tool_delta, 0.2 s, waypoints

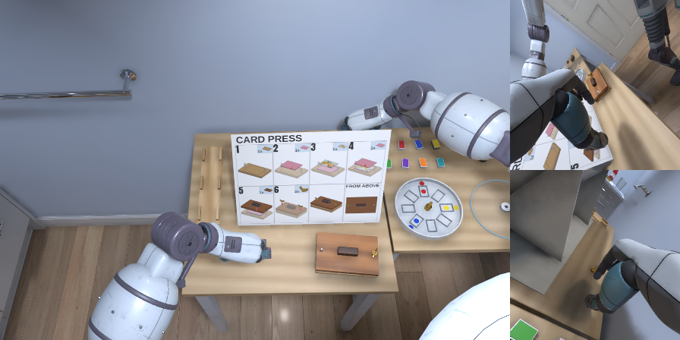R 267 1140 766, -8 99 14, -100 -8 0, 23, tips 22 28 153, 22 89 155, 9 54 92. L -66 1014 359, 6 94 35, -99 2 10, 48, tips 21 -11 153, 22 -105 155, 9 -54 93. Base. Camera 1991, -4 87 50, 100 4 0

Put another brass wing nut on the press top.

R513520510503500494501t500500500i500500500m500500500 L500500500t500501500i500500500m500500499 B500500500
